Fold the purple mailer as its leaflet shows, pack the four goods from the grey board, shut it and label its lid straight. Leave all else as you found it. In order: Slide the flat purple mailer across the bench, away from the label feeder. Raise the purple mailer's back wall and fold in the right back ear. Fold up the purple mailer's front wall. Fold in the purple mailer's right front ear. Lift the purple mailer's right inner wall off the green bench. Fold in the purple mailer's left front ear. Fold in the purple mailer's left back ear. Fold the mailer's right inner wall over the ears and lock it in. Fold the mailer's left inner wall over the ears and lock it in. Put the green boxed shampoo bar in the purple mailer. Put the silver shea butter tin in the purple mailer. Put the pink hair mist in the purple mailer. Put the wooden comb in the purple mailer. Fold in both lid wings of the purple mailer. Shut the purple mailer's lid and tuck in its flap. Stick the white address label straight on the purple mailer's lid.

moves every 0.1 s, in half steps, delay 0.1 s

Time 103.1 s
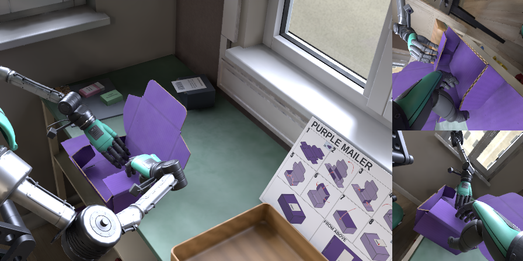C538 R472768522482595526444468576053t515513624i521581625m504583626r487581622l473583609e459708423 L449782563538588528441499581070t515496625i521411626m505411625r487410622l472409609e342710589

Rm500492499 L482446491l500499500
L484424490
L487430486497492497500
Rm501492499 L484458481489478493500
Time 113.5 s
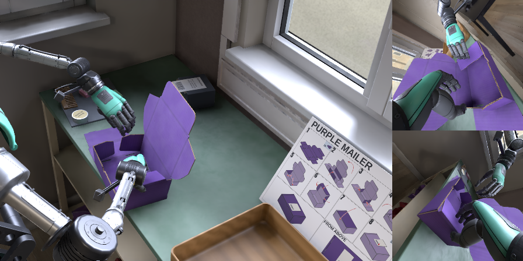C538 R474770522534590527452492588033t514527624i519579626m504570624r488569621l473571609e459701410 L455757570529595514436509576039t515481624i521426625m504426625r488425622l473423610e344698596

Rt502514496m500501500 L521514520511536507500
L520512518511532507500
L512508509507520506500
hold
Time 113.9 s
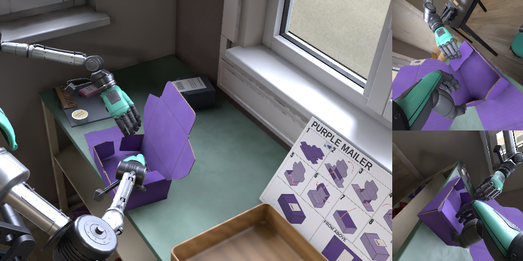C538 R474770522534590527452492588033t514527624i519579626m504571625r488569621l473571609e459701410 L459760573528595513456500590039t515481624i521426625m504426625r488425622l473423610e356700594

Rt502516496m500499500 L499500502500500500500
Ri501484498
hold
hold
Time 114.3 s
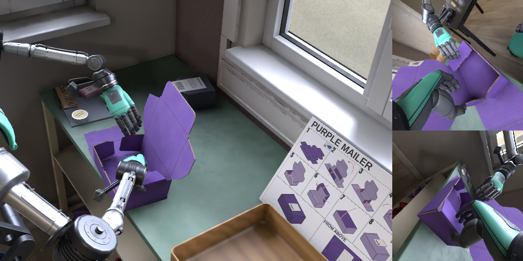C538 R474770522534590527452492588033t514527624i519579626m504570624r488569621l473571609e459701410 L459760574528595513457500590039t515481624i521426625m504426625r488425622l473423610e356700594

Ri501485498
Rt502514496m500501500 L498500499
hold
Ri501486498
Rt502515496i501485498
Rt502516496m500499500 L500500500
Ri501484498 L500502500t500499500i500501500m500501500r500501500
L499530502t500495500i500505500m500505500r500505500l500504500
L500570506500502500500e512520487
